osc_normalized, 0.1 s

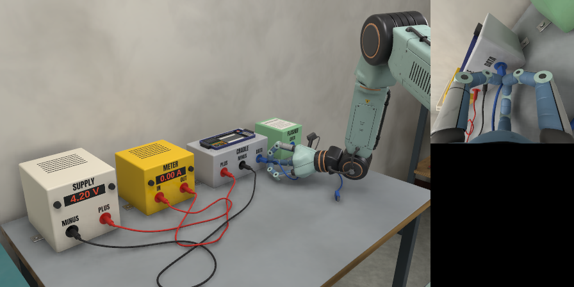R 599 -208 40, 94 27 -22, -20 -12 -97, 3, tips 0 -8 132, 9 4 128, -2 11 133. Base. Camera -104 636 514, 69 -62 -36, -67 -74 0

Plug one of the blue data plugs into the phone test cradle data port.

[0.000, 0.000, 0.000, 0.020, 0.024, -0.106, 1.00, 0.000, 0.000, 0.000, 0.000, 0.000, 0.000, 0.000, 0.000, 0.000, 0.000, 0.000, 0.000]
